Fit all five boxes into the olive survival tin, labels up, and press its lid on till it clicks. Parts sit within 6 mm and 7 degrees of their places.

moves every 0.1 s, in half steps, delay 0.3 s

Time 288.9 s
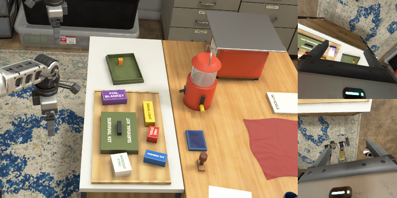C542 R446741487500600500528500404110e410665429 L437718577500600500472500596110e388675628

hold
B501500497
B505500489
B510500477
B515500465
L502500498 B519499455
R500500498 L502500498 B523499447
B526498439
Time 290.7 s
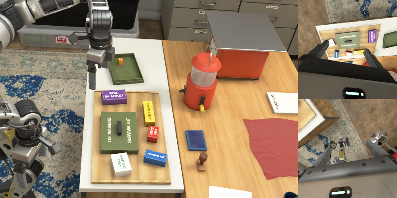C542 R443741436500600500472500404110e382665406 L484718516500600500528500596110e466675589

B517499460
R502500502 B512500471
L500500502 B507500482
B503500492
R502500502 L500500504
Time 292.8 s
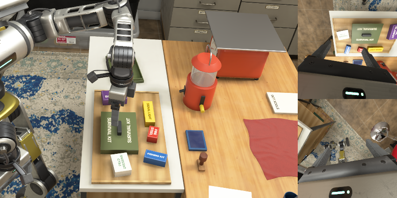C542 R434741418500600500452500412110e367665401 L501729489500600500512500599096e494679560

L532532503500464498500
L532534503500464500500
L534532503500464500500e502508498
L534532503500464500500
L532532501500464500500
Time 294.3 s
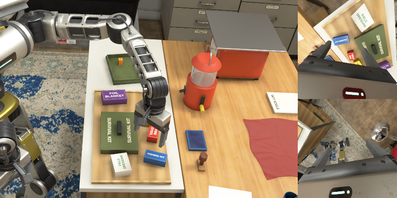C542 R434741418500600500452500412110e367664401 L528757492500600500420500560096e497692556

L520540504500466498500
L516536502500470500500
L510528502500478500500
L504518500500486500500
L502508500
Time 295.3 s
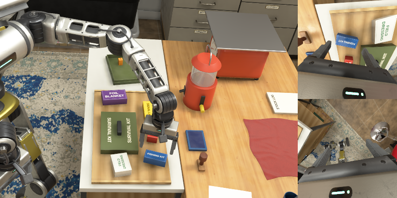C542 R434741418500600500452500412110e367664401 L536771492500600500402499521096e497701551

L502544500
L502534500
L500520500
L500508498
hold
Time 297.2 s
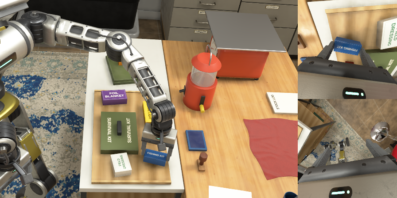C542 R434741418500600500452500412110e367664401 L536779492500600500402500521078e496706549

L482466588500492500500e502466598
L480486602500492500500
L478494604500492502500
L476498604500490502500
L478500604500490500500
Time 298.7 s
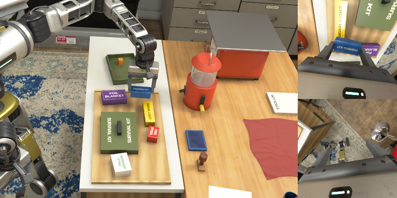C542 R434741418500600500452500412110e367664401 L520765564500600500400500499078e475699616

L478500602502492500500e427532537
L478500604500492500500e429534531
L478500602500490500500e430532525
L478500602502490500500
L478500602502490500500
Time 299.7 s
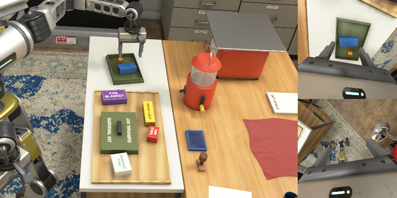C542 R434741418500600500452500412110e367665401 L508765617500600499402500482075e438713635

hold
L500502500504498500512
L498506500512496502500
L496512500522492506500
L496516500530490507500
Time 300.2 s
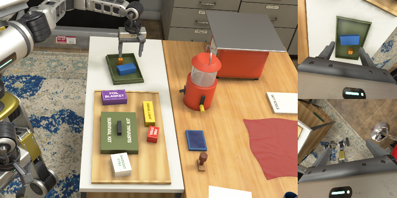C542 R434741418500600500452500412110e367664401 L508765617500600500402500482075e438713635

L496518500534488507500
L494518500536488509500
L494518500536488509500
L494516500534488509500
L494516500534488511500
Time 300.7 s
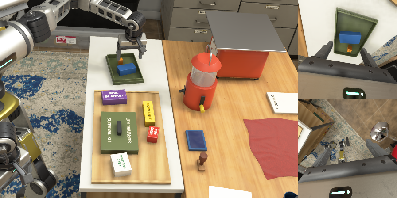C542 R434741418500600500452500412110e367664401 L507769617493597525404500473087e444709634

L494518500534488513500
L496518500532488513500
L496518500530488513500
L496512500524492510500
L496508500514496506500
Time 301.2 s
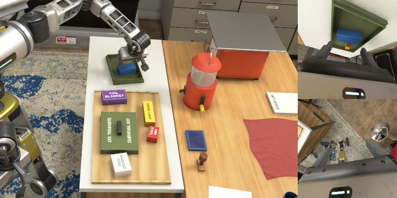C542 R434741418500600500452500412110e367664401 L505774618478582553407500462087e459705628

L498502500506498504500
L500500500
hold
hold
L500508502
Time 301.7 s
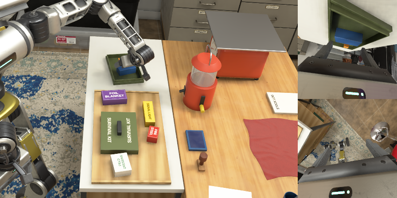C542 R434741418500600500452500412110e367664401 L505776618469571564410500457087e470705621

L500514502500498500500
L500518502
L500518500
L500514498
L500510500
hold
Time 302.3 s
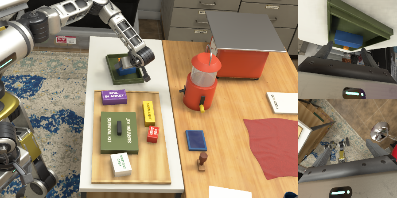C542 R434741418500600500452500412110e367664401 L504778618469571564410500456087e470705620

hold
L500500500500500500488
hold
hold
L500500500500500500495
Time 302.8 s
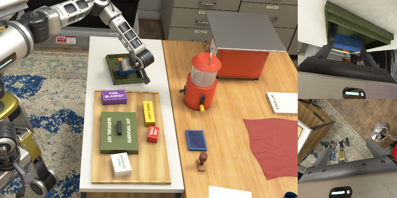C542 R434741418500600500452500412110e367664401 L504781618469571564410500456087e471705619

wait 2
L500492500494500498500
L500484500490500494500
L500480502482500490500
L500480502472502486500
L498484502468502485500
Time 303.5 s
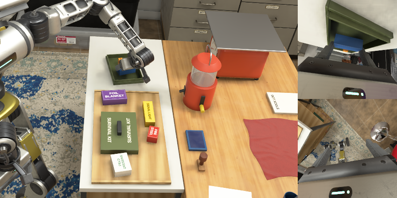C542 R434741418500600500452500412110e367664401 L504780618470573561410499456078e470705620

L498488504470502485500
L498496502470504487500e438518527
L498500502468506487500
L498502502468508487500
L498502502468508487500
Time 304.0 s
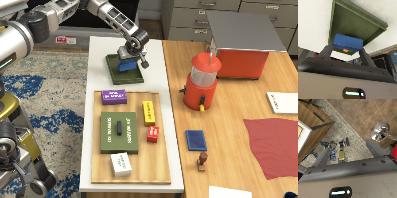C542 R434741418500600500452500412110e367664401 L504775619481589541409500458078e456705629

L498502500468508487500
L498500502468508489500
L500500502468508489500
L500502502466508489500
L498502502466508489500
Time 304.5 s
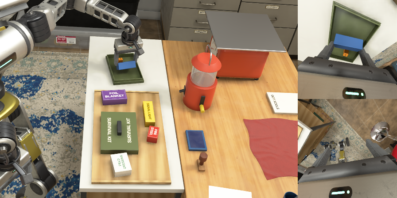C542 R434741418500600500452500412110e367664401 L504776619495599512406500465078e440711635

L498502500466506489500
L498502500468506491500
L500502500468506491500e482526496
L500504500466504491500
L498506500466504491500
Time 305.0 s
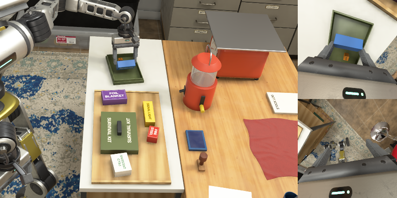C542 R434741418500600500452500412110e367664401 L503777619506598480404500471078e429716636

L498506500466502491500
L500506500466502493500
L500508500466502493500e504532490
L500512498468500493500
L500514498476498494500
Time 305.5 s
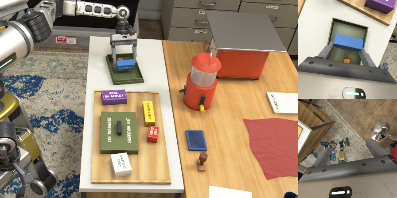C542 R434741418500600500452500412110e367665401 L503778619513585449403500475078e425722634

L500514500486500496500
L500514500
L500512500
L500510500
L500508502
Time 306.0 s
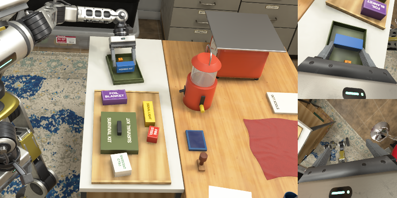C542 R434741418500600500452500412110e367665401 L503781619517571432403500475078e427729632

hold
hold
L500500500500500500510
hold
hold
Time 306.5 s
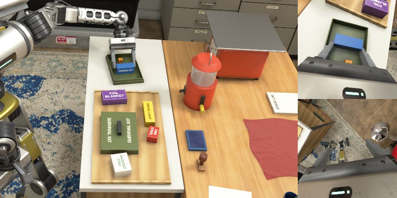C542 R434741418500600500452500412110e367665401 L503783619517571432403500475078e428730632

L500492498504500502500
L500482498512500502500
L500474498522500504500
L500474496530500507500
L502476496532500509500
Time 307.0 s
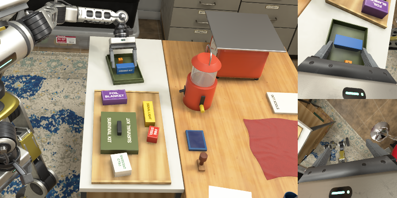C542 R434741418500600500452500412110e367665401 L503782619517573434403500475088e427729632

L502482496534500509500
L502488496534500507500e506476506
L500494496534500507500e510480504
L500496496532500509500
L502498496532500509500
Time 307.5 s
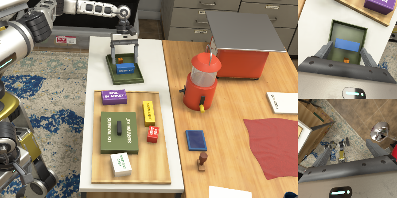C542 R434741418500600500452500412110e367665401 L503776618511590458403500475088e426720635

L502500496534500509500
L500500496534500507500
L500500496534500507500
L502500496534500509500
L502500496534500509500
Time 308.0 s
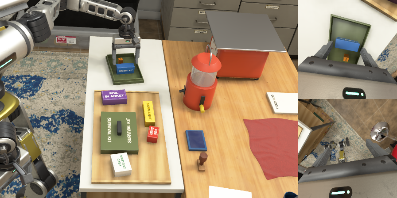C542 R434741418500600500452500412110e367664401 L504775617503599488403500475088e431714636

L500500496534500507500
L500500496534500507500
L500502496532500509500
L500502496532500509500
L500500496534498509500
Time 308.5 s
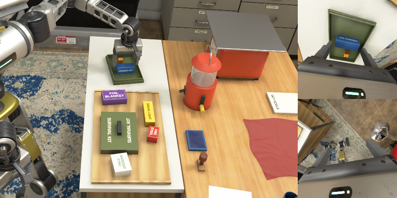C542 R434741418500600500452500412110e367664401 L504775616495598521403500475088e441708635

L502500496534500509500
L502500496534500509500
L500500496534500509500
L500500496532500507500
L502500498524500506500
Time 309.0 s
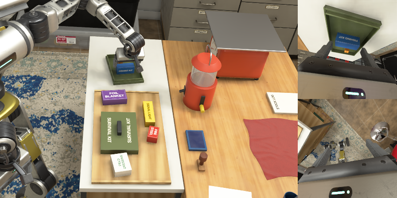C542 R434741418500600500452500412110e367664401 L504776615487585550403500475088e456705629

L500500498514500504500
L500500500506500502500
L500500500
hold
hold
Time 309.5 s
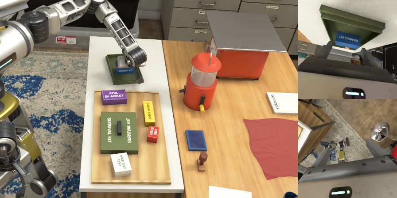C542 R434741418500600500452500412110e367664401 L504776614482571568403500475088e468705622

L500508502
L500518502
L500524502
L500526500
L500524500
L500518500
L500512498
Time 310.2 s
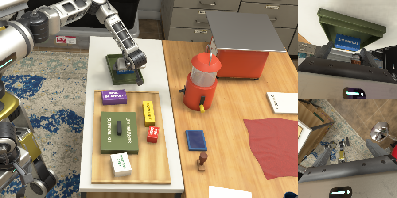C542 R434741418500600500452500412110e367664401 L504779615482571568403500475088e469705621

L500508498
hold
hold
L500500500500500500487
hold
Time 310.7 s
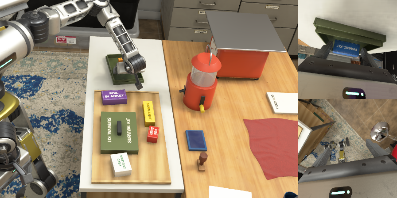C542 R434741418500600500452500412110e367664401 L504783614482571568403500475088e471706620

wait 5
L500500500500500500495
hold
hold
L500490500496500498500
L500480500490500496500
L500470500478500494500
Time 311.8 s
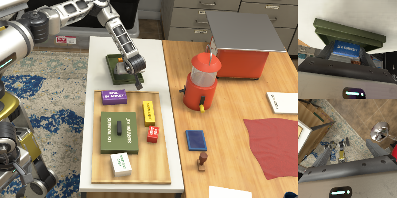C542 R434741418500600500452500412110e367664401 L504783614482571568403500475078e471706620

L500466502470500493500
L500466504466500493500
L500470508466500493500e433510533
L500474512466500491500e435514529
L498478514468500491500e434516525
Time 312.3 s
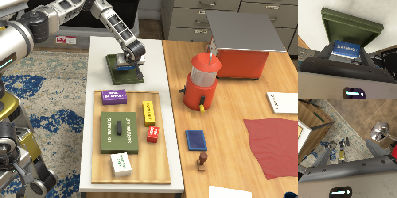C542 R434741418500600500452500412110e367664401 L504777614486583554403500475078e462705626

L498484518468500493500e442514519
L500492520466500493500e444520515
L500494522466500491500e450518511
L498496524466500491500e450516509
L498498526466500493500e462518505
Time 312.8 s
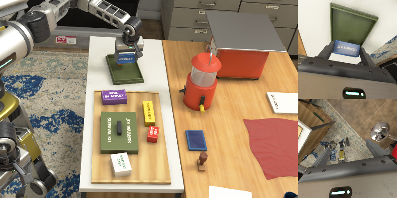C542 R434741418500600500452500412110e367664401 L504771618493597524403500475078e444708634

L498498528468500493500
L498498528468500491500
L498498528466500491500
L498500526466500493500
L500500526466500493500
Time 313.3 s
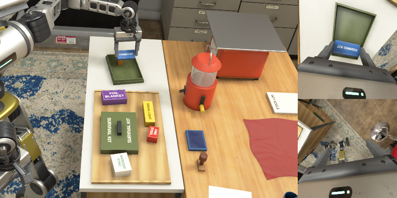C542 R434741418500600500452500412110e367664401 L504770625502600492403500475078e432713636

L498502526466500493500
L498502526468500491500e506522496
L498502524468500491500e510524494
L498504520466500491500
L498506516466502493500
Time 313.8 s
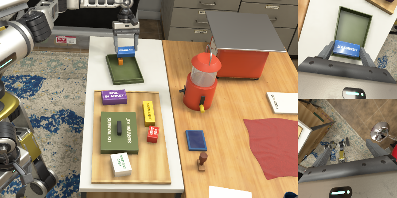C542 R434741418500600500452500412110e367664401 L503770633510591460403499475078e429717635

L500504514468500493500
L500504512478500494500
L498502508486500496500
hold
hold
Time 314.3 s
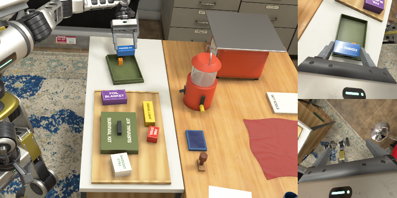C542 R434741418500600500452500412110e367664401 L503771638517573434403500475078e434722634

L500500500500500500500
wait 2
L502504498
L502506498
L502510500
L502516500
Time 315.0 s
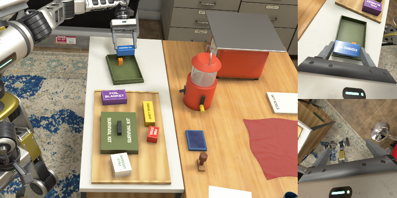C542 R434741418500600500452500412110e367664401 L503771638517570431403500475078e436723633

L500522500
L500526500
L502526502
L502524504
L502518504
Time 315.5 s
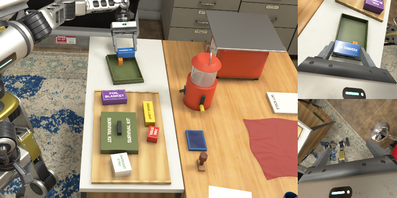C542 R434741418500600500452500412110e367664401 L503775638517570431403500476078e438724632

L502512502
hold
L500504500
hold
hold
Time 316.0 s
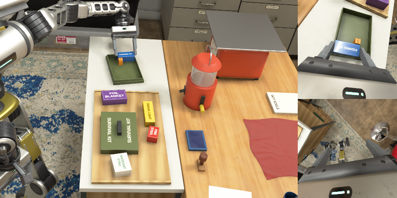C542 R434741418500600500452500412110e367664401 L504780638518570431403500476078e441725631

L500502500
L500502500500500502510
L500502500500500502506
hold
hold
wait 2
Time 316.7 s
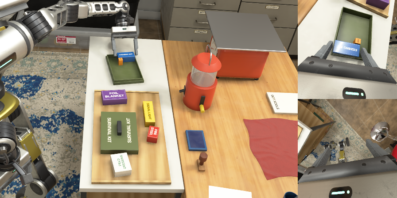C542 R434741418500600500452500412110e367664401 L504781638517570431403500476086e441725631

hold
L498486498
L500470494500500500472
L506456476506500500500
L513450452514502502500e458492511
L519462430518504504500
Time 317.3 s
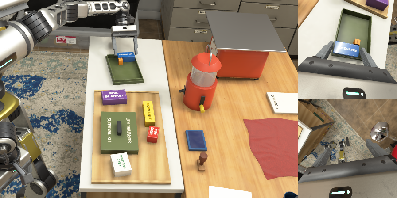C542 R434741418500600500452500412110e367664401 L504779638517570431403500476084e440725632

L524480414522504502500
L526494408522504502500
L526498406522502504500e508490502
L526502406522504504500e526488500
L528502405522504504500
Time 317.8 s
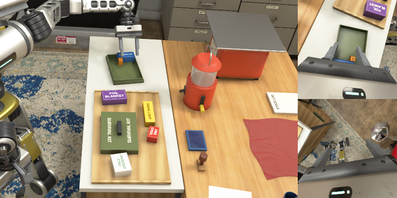C542 R434741418500600500452500412110e367664401 L509770621514581443402502478056e432722634

L526502406522504504500
L526502406522504504500
L526502406522504504500
L526502408522504504500
L526502408522504504500
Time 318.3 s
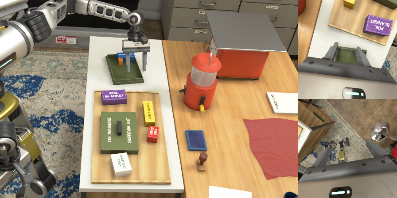C542 R434741418500600500452500412110e367664401 L516770595509592461402502482056e440716634

L524502408522504504500
L524500406522504506500
L526500408522504506500
L526500412522504504500
L523500420518504504500
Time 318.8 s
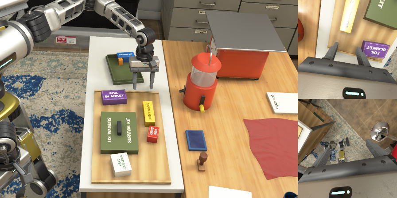C542 R434741418500600500452500412110e367664401 L523771570504598482401502487056e463704625

L515498440514502504500
L509500464508502502500
L506500484
L502500496500500500500
hold
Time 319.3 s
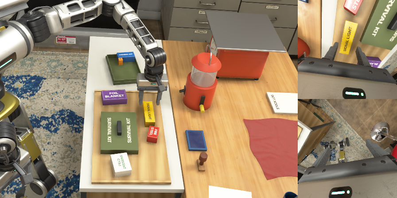C542 R434741418500600500452500412110e367664401 L529771549499600499401499490056e485695604

hold
L500510500
L500524500
L500538500
L500542500
L500534500
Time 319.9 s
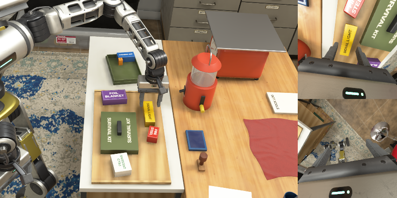C542 R434741418500600500452500412110e367664401 L530772548499600500401499490056e486695601

L500520500
L500508500
hold
hold
L500500500500500500479
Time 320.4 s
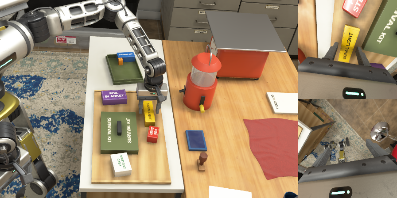C542 R434741418500600500452500412110e367664401 L530780548499600500401499490056e488698599

hold
hold
hold
hold
L500500500500500500495
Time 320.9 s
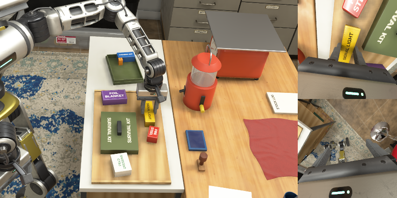C542 R434741418500600500452500412110e367664401 L530781548499600500401499490038e488698599

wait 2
L500486500
L498468502
L496446508500498500500
L494434516500492500500
L490448526500480500500
L487470536500470500500
L485486540500464500500
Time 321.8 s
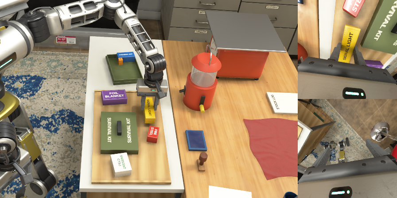C542 R434741418500600500452500412110e367664401 L529774549500600500401499489038e486696602

L483490542500464500500
L483492542502464500500
L483496544502464500500
L483498542500464500500
L483498542500464500500
